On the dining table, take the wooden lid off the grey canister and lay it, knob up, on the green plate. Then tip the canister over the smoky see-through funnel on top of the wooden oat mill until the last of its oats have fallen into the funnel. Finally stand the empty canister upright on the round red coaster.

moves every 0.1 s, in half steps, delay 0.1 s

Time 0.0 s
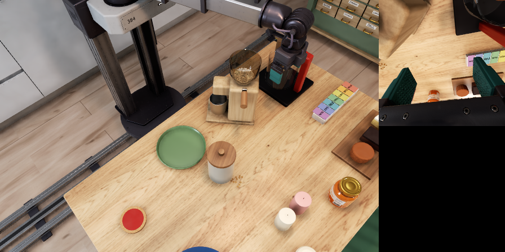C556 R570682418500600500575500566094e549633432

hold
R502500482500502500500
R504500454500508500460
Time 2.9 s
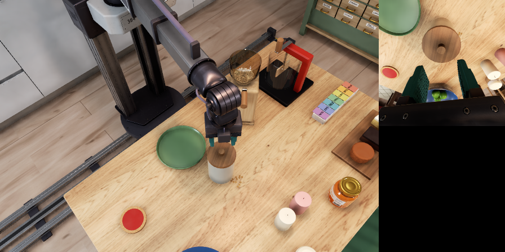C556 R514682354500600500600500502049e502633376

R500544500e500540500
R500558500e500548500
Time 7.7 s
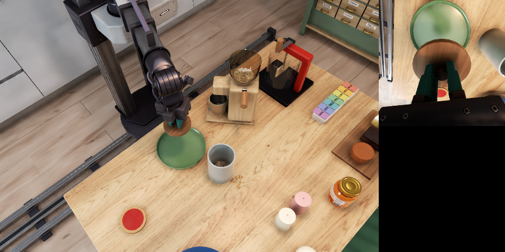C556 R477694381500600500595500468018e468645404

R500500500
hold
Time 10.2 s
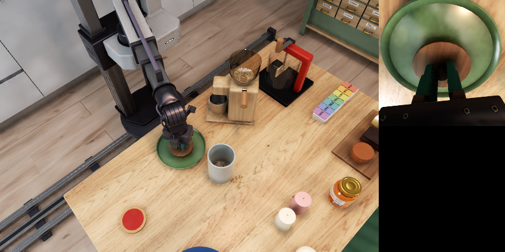C556 R477731381500600500595500468018e468683404

hold
hold
hold
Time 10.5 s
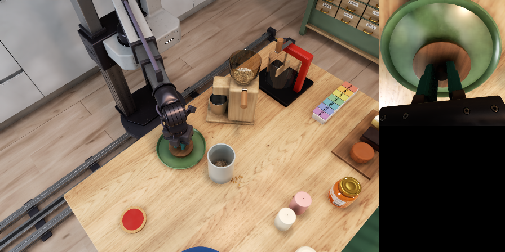C556 R477731381500600500595500468020e468683404

hold
hold
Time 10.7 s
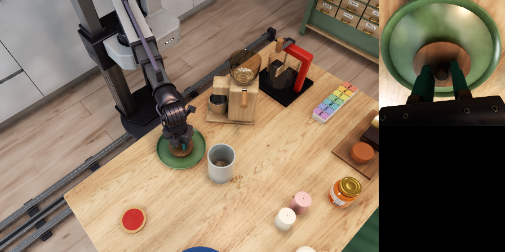C556 R477731381500600500595500468038e468683404

hold
hold
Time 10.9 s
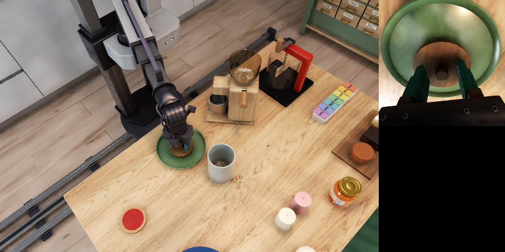C556 R477731381500600500595500468048e468683404

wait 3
R502500502509504496500
R501500504518508492500
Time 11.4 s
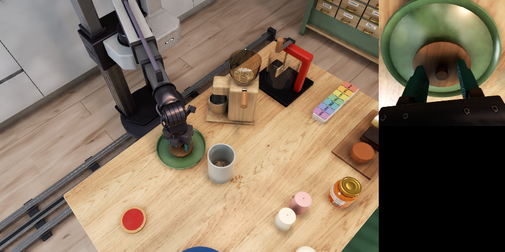C556 R477731381500600500595500468048e468683403

R503498505527514490500
R503494505531516489500
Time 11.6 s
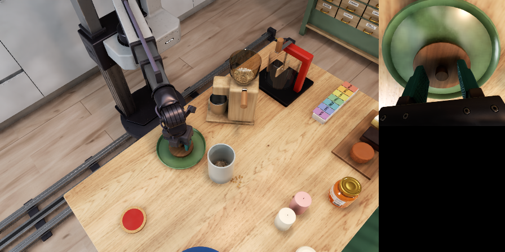C556 R477731381503600507594500465048e467683400

R503488505532518487500
R503486505532520485500
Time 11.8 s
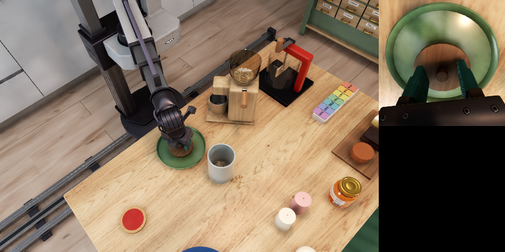C556 R478731382508598518591500459048e465683396

R505482505531522482500
R503480503531522482540
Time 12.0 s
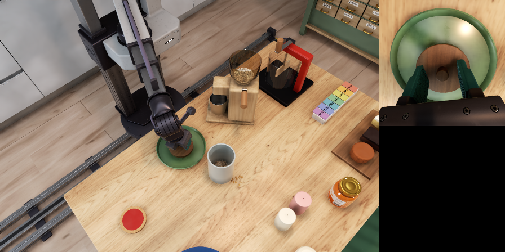C556 R478729382514595527588500453048e463683392

R502476498529524482540
R502474492527524481540
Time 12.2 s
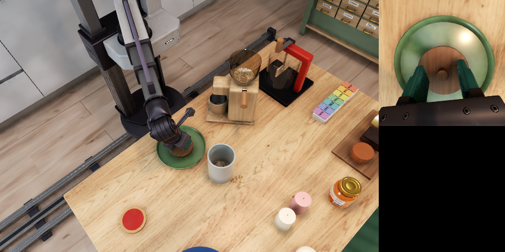C556 R479727383522591535584500446048e460683389

R504472482525524481540
R504470474525524479540
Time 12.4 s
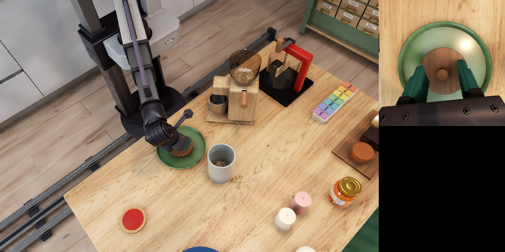C556 R479725382531586541580500439050e457683385

R504468466525526479539
R505464462523526479500
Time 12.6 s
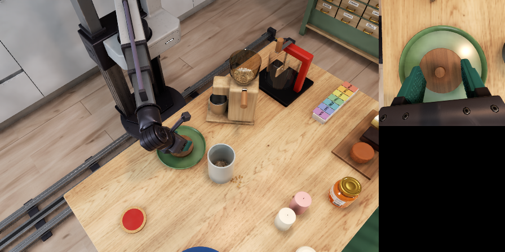C556 R479722379540580544574500433068e453683380

R508462457522526476500
R512460456520526476500
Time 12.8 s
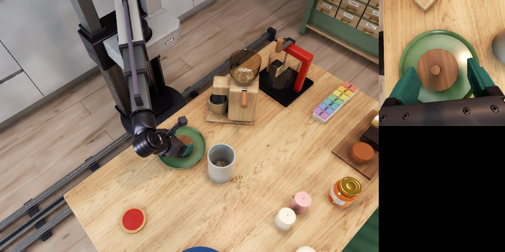C556 R480719375550573546568500427086e450683376

R515460452520526474500
R521458453518526473500
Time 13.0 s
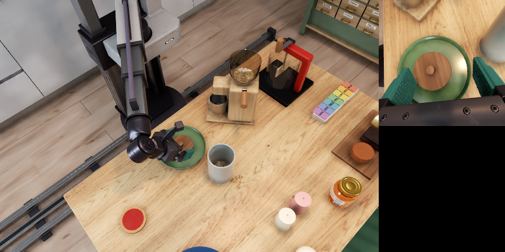C556 R481715371559566546561500421093e447683372

R527456455516526473500
R533454456517526471500
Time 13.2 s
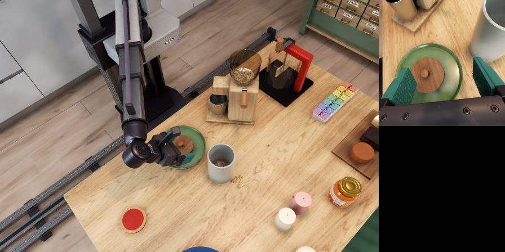C556 R483711366569557545554500416093e445683368

R538452459515526471500
R541450462515526469500
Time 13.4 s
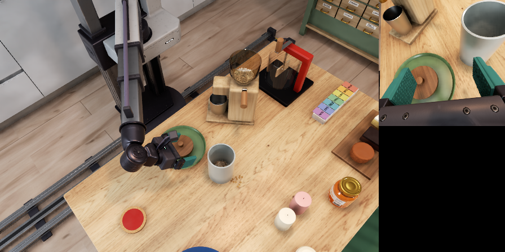C556 R486706362577548541547500412093e445683366

R544446467513524468500
R544444469511524468500
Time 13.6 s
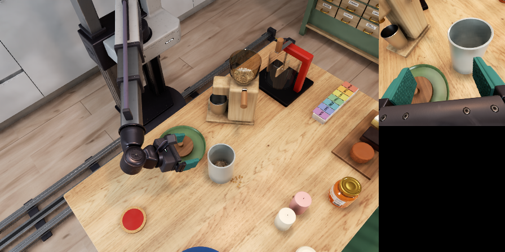C556 R490702358585538537540500408093e445683365

R543440473512522466500
R540442478510522465500
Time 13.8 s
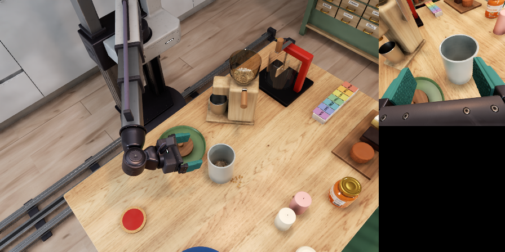C556 R494696355591528531532500405093e447683365

R534444485509518467500
R525450491507516471500
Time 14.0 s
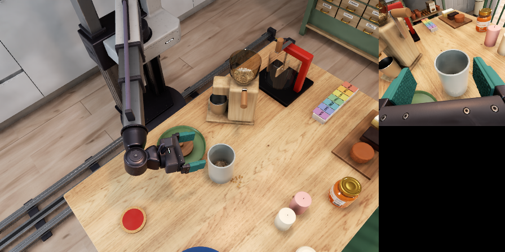C556 R498691353595517526526500403093e448683366

R513458495506512475500
R507468495504508480500
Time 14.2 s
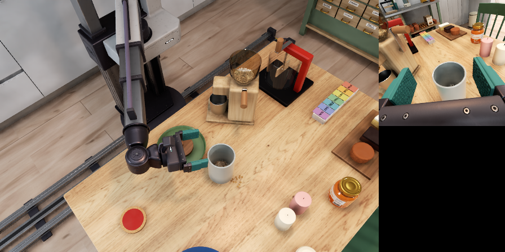C556 R500686353597507522522500402093e448683367

R504480499503504488500
hold
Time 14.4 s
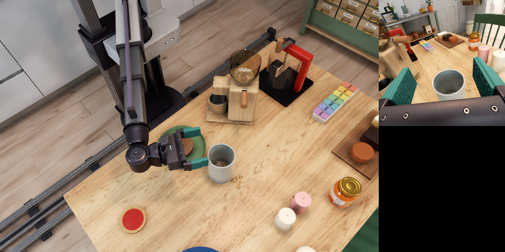C556 R500683352598501520520501402093e449683367

hold
hold
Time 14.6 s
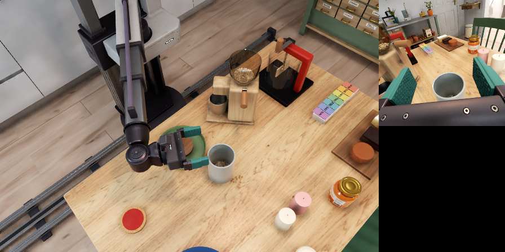C556 R501683352598500519519501402093e449683367

hold
R500508500e500508500
R500520500e500520500
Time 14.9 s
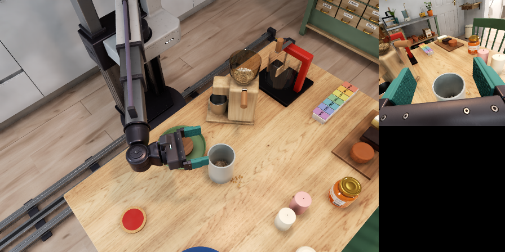C556 R501683352598500519519500402093e449683367

R500534500e500534500
R500546500e500542500
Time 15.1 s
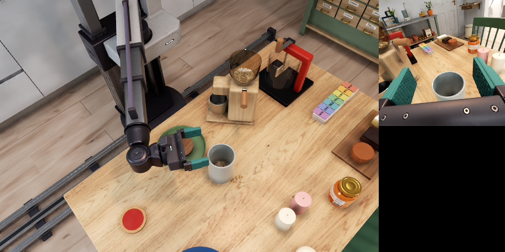C556 R501686352598500519519500402093e449686368

R500558500e500548500
R500562500e500550500
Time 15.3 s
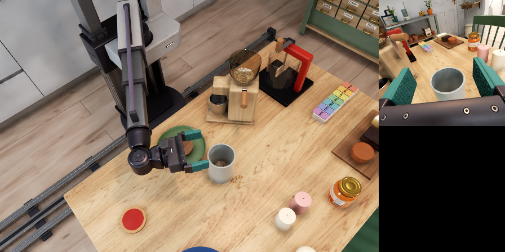C556 R501691352598501519519500402093e449691368

R500560500e500550500
R500558500e500550500
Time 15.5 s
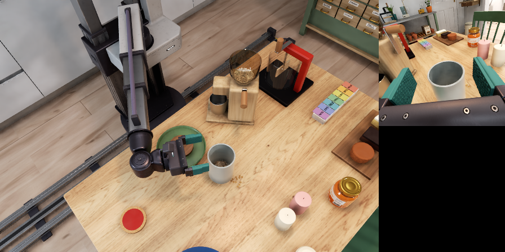C556 R501695352598502519519500402093e449693368

R500554500e500548500
R500556500e500550500
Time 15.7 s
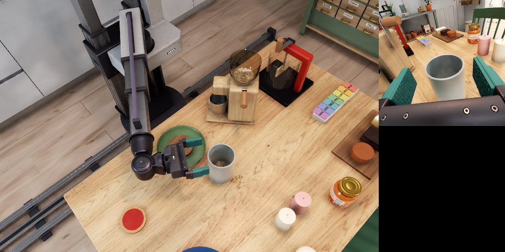C556 R501702352598502519519500402093e449701368

R500556500e500550500
R500556500e500550500
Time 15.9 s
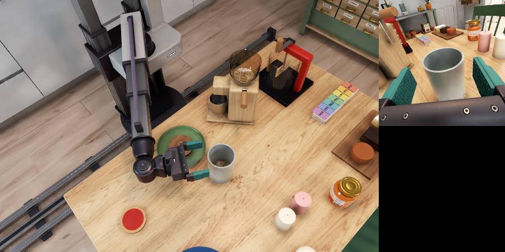C556 R501706352598502519519500402093e449703368

R500554500e500550500
R500554500e500550500
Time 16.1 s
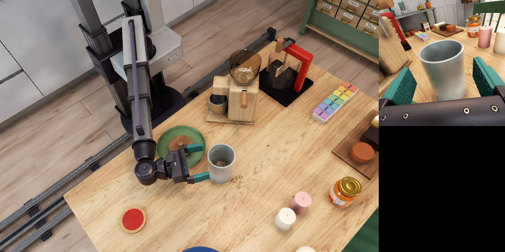C556 R501712352598502519519500402093e449711368

R500552500e500550500
R500544500e500548500
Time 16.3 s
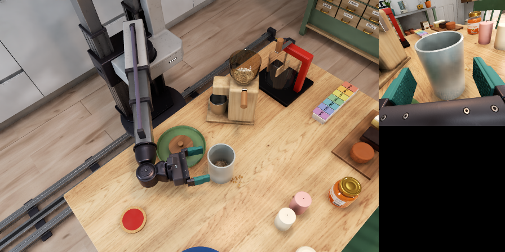C556 R501717352598501519519500402093e449716368

R500530500e500536500
R500514500e500518500
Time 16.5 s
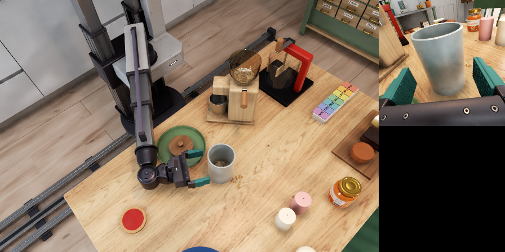C556 R501720352598500519519500402093e449720368

hold
hold
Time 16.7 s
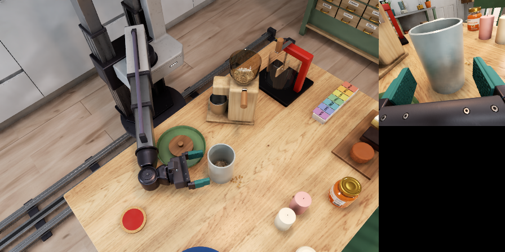C556 R501720352598500519519500402093e449720368

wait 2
R518500504
R536500506
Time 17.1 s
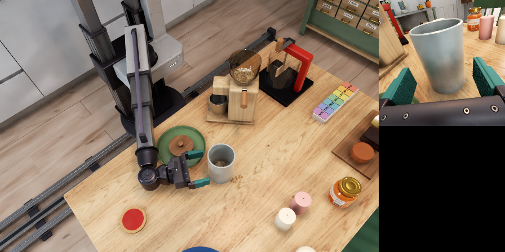C556 R501720352598500519519500402093e449720368

R553500510
R555500510
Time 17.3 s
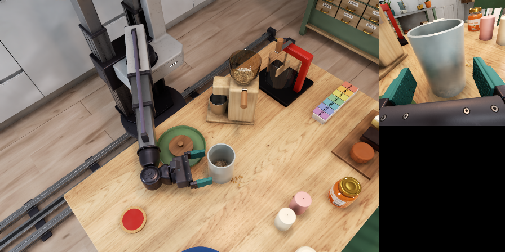C556 R505720353598500519519500402093e454720368

R551500511
R541500509
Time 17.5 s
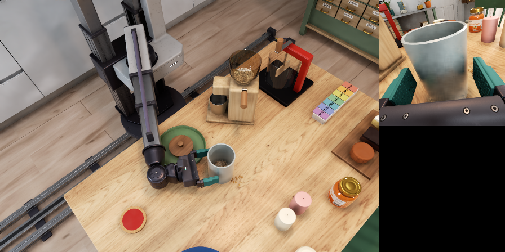C556 R510720354598500519519500402093e458720369

R529500507
R521500505
